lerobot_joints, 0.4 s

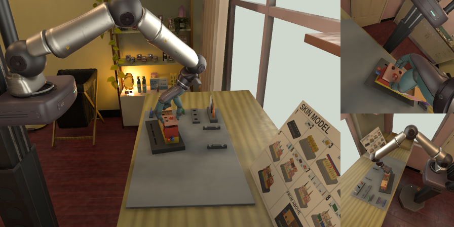R joints -1 68 29 68 -20 87 -160, 501 131 131, -1 -1 -100, -98 -18 1, 47, tips 16 15 124, 25 77 125, 7 77 125, -10 43 56, -22 41 51. Torso joints 857. Base. Camera 516 -834 615, -1 90 -43, 100 -1 -4
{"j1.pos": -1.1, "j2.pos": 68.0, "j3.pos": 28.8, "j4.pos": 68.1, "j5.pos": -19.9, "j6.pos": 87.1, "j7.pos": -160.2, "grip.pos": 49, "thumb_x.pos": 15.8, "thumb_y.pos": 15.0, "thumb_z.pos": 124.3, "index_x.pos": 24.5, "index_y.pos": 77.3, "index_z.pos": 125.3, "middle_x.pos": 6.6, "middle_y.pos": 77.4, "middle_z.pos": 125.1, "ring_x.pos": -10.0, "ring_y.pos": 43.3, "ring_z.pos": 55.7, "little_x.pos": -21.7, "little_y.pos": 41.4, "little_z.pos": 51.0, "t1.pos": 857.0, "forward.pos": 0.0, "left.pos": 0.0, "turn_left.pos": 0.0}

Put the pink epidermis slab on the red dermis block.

{"j1.pos": -1.3, "j2.pos": 69.3, "j3.pos": 28.6, "j4.pos": 67.5, "j5.pos": -20.2, "j6.pos": 86.3, "j7.pos": -160.3, "grip.pos": 34, "thumb_x.pos": 18.5, "thumb_y.pos": 46.1, "thumb_z.pos": 116.2, "index_x.pos": 22.3, "index_y.pos": 62.0, "index_z.pos": 122.3, "middle_x.pos": 6.1, "middle_y.pos": 62.1, "middle_z.pos": 121.2, "ring_x.pos": -10.1, "ring_y.pos": 43.7, "ring_z.pos": 55.5, "little_x.pos": -21.3, "little_y.pos": 41.4, "little_z.pos": 51.0, "t1.pos": 857.0, "forward.pos": -0.1, "left.pos": 0.0, "turn_left.pos": 0.0}
